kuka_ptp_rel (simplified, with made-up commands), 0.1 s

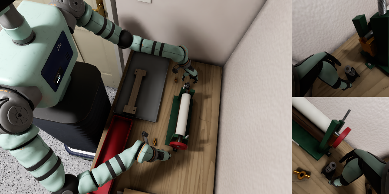R joints 32 38 -45 90 40 -65 75, 517 -179 836, 1 15 -99, 100 -4 0, 34, tips 13 7 105, 12 72 106, 5 37 62. L joints 36 19 -5 59 45 -63 20, 607 260 837, -2 -15 -99, -100 4 1, 35, tips 12 -7 105, 13 -72 105, 5 -37 62. Torso joints 335. Base. Camera 454 -355 1795, -7 44 -90, 98 19 2

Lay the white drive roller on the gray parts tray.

R: PTP_REL {A1 1.16, A2 1.08, A3 0.75, A4 2.70, A5 2.69, A6 -3.58, A7 1.40}
R: GRIP(40.6)
L: PTP_REL {A1 0.09, A2 0.15, A3 0.51, A4 4.00, A5 0.71, A6 -4.75, A7 3.18}
L: GRIP(40.6)
